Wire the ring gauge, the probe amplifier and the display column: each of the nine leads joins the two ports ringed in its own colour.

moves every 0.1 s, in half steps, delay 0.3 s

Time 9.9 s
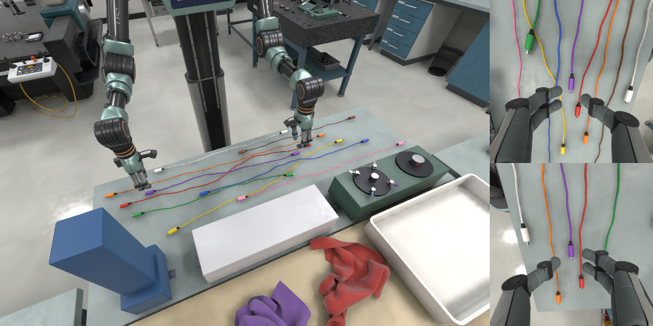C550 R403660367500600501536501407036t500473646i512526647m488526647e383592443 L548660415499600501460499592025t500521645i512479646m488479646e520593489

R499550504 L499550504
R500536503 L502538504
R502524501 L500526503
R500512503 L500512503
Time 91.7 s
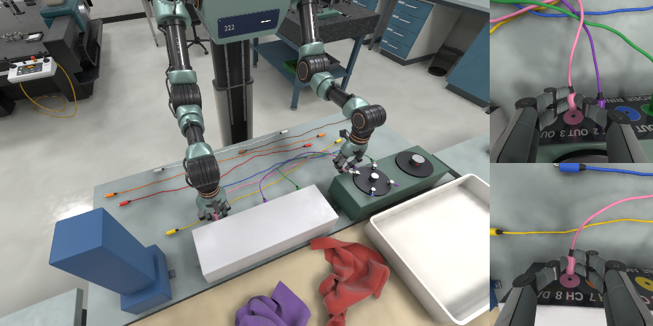C550 R470665335500600499587501549006t500487645i512510646m488510646e446604411 L589665383500600498597500525005t500512645i512489646m488490646e561605459

R506496487t500524487i500482491m500483492 L507496485t500478488i500517492m500517491
R509496484t500526485i500479490m500480490 L508496481t500476486i500519491m500519490
R510496479498500499500t500529483i500477488m500478489 L509496476t500475485i500520490m500520489
R509496476t500528483 L512496473m500519490
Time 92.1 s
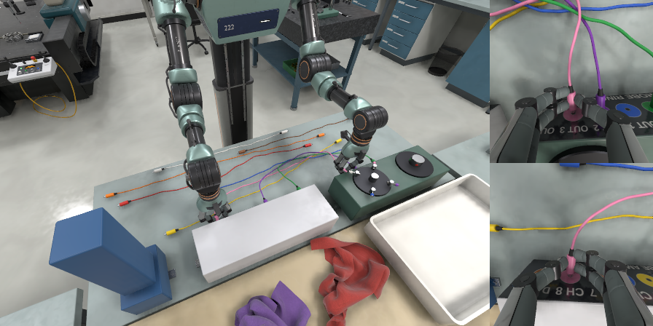C550 R471665333500600500587500549006t500487645i512511646m488510646e447602409 L589665382500600499597500525005t500512645i512489646m488490646e562603457

R510494472 L513496472496500499500t500476486
R511496475t500528484 L513494469
L511498475
L509498476
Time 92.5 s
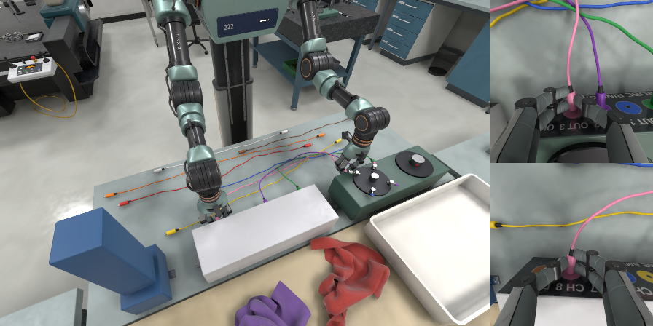C550 R472665331500600500587500549005t500488645i512511646m488510646e449599406 L590665381500600500597500525005t500511644i512489646m488491645e563601455

R507498485 L506500484
R502498494 L502500494
R500498500 L500500500
R499500504 L499502504
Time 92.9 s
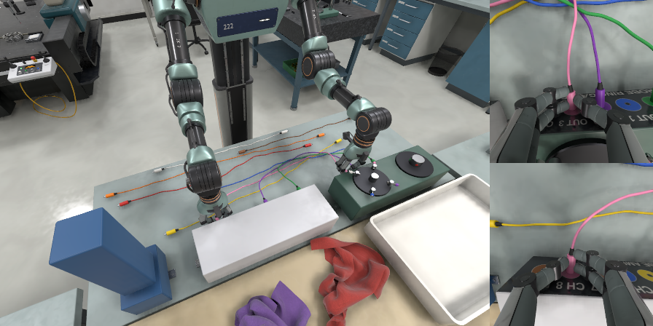C550 R472665331500600501587500549005t500488645i512511646m488510646e450598405 L590665380500600499597500525004t500511644i512489646m488491646e564600453

R499498504 L499500504
hold
hold
Rt500521489i500483492m500484492 Lt500481490i500515493m500515493
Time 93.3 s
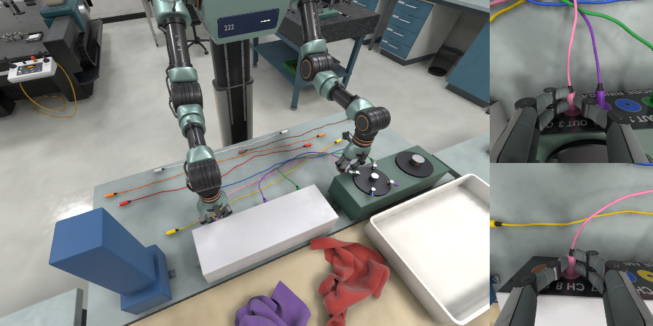C550 R472665331500600499587500549005t500488645i512511646m488510646e448601407 L590665380500600498597500525004t500511644i512489646m488490646e563602456

Rt500508497i500494498m500494498 Lt500493497i500505498m500505498
Rt500499500i500501500m500501500 Lt500501500i500499500m500499500
Rt500498500i500502500m500502500 Lt500502500i500498500m500498500
Rt500497500i500503500m500503500 Lt500503500i500497500m500497500
R500500503t500497500i500504500m500504500 Lt500504500i500496500m500496500
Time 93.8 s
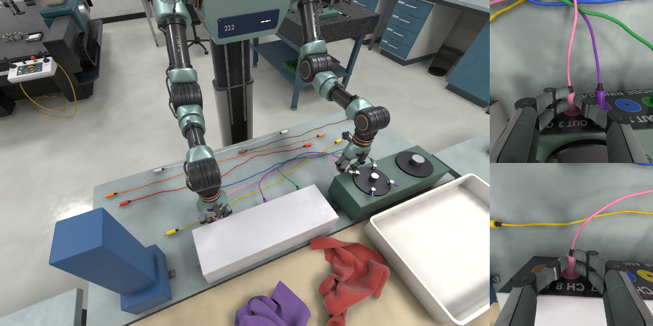C550 R472665331500600499587500549006t500488645i512511647m488510646e448602408 L590665380500600498597500525005t500511644i512489646m488490646e562603457

Rt500491500i500509500m500510500 Lt500509500i500492500m500490500
Rt500493500m500508500 Lt500508501m500492501
Lt500505501
Li500498501
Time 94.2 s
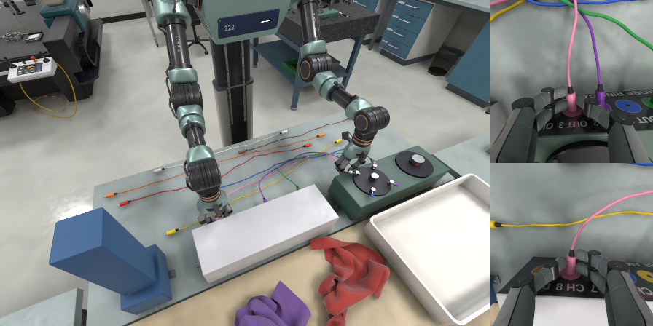C550 R472665331500600499587500549013t500484645i512514647m488514646e448602408 L590665380500600498597500525012t500515644i512485646m488487646e562603457

R499494504 L499494504m500499500
R499484507 L495476512m500499500
R495472512 L491456526
R489462525500504500500 L488448555500496500500
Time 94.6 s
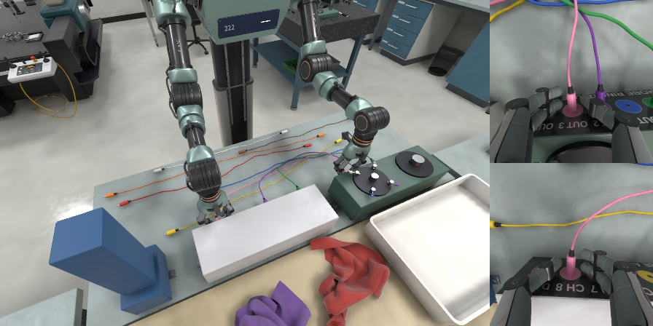C550 R472665331500600499587500549027t500477645i512522647m488521647e448602408 L590665380500600498597500525027t500523645i512479646m488479647e562603457

R485456540500510500500 L489448582500490500500
R481460547500534500500 L513466590502466501500
R480472549500558500500 L545488583502442501500
R483484545502570501500 L561502570502430501500
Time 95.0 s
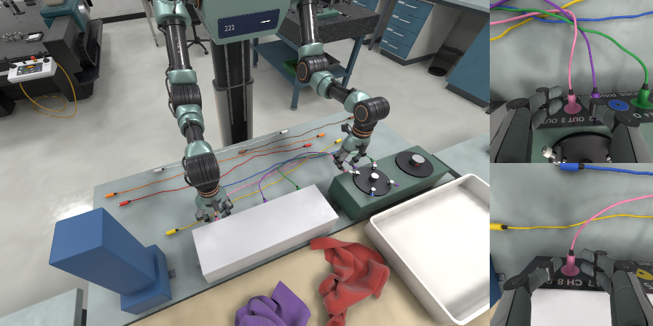C550 R471660334500600499588500548028t500477645i512522647m488522647e446604411 L588658386500600497597500526028t500523645i512478647m488478647e560607462

R485492542503572500500 L562506557502428501500
R485498540501572498500 L558506552502426501500
R481502539500570500500 L552504549502428501500
R481504539500572500500 L550504550502430501500
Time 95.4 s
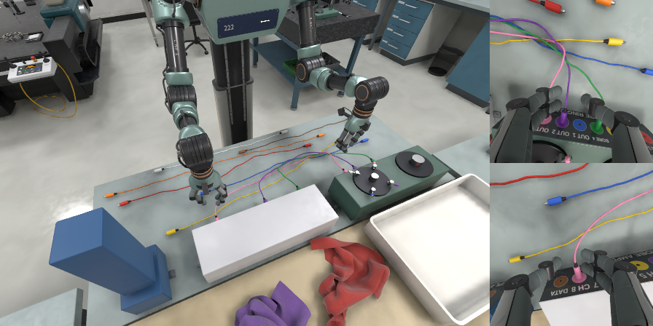C550 R466654344500600499599500513028t500477645i512522647m488522647e440609418 L595654404501600498581501559028t500523645i512478647m488478647e564614476

R483504538501572498500 L551504548502430501500
R482506540501572498500 L556506552502428501500
R481508539500570500500 L556506552500428500500
R481508541500570500500 L559504555500430500500
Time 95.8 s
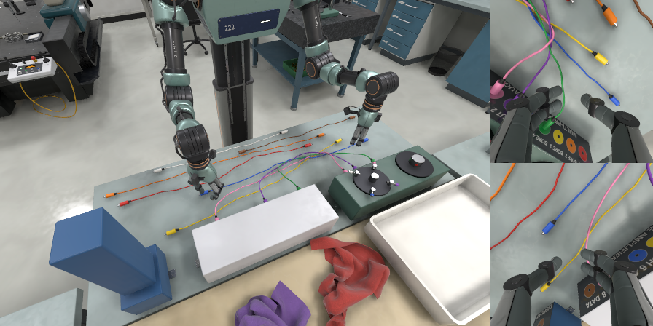C550 R463654352500600499592500460028t500477645i512522647m488522647e434613425 L607655414501600499539500592028t500523645i512478647m488478647e576614486

R480508543501564498500 L560504556499436502500
R481508539501548498500 L554504551500452500500
R486506532500528500500 L542504540500472500500
R493502518500512500500 L522502524500488500500
